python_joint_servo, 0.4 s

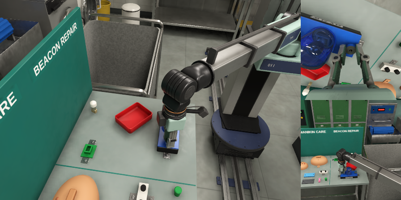R joints 39 96 226 227 0 -96 31, 760 -568 54, 0 0 -100, 94 35 0, 24. Torso joints 563. Camera 1228 -602 651, -73 -6 -68, -13 99 6
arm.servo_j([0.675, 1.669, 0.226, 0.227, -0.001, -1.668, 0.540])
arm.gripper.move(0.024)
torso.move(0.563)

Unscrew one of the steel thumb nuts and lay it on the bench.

arm.servo_j([0.675, 1.669, 0.226, 0.227, 0.000, -1.667, -0.552])
arm.gripper.move(0.017)
